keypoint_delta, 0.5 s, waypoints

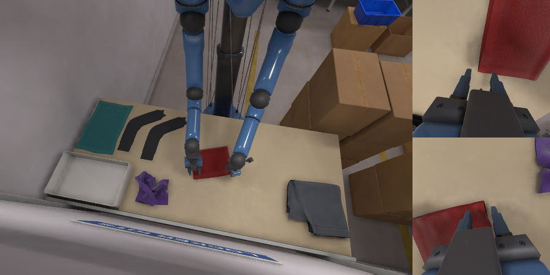R -64 1126 292, 2 94 -35, -100 0 -7, 45. L 156 1126 299, 0 100 3, -15 -3 99, 45. Base. Camera 1186, 0 91 42, 100 0 0

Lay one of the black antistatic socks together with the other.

R498445502492501501501501505 L504443521479505465506491472 B500500500
